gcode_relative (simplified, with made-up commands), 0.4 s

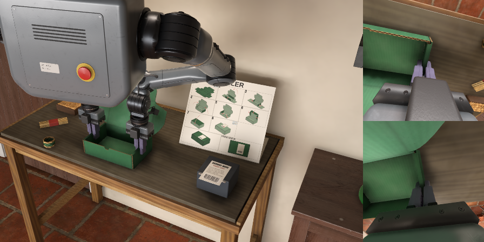R 285 -45 68, 1 1 -100, -21 -98 -1, 9. L 332 170 68, 0 -1 -100, 21 98 -1, 10. Base. Camera -844 -468 927, 83 19 -52, 24 -97 2

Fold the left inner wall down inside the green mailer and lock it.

T1 G91 G1 X0.3 Y1.0 Z4.0 A0.0 B0.0 C0.0 S30.4
T2 G91 G1 X-0.3 Y-1.0 Z6.9 A0.3 B0.3 C0.4 S30.2
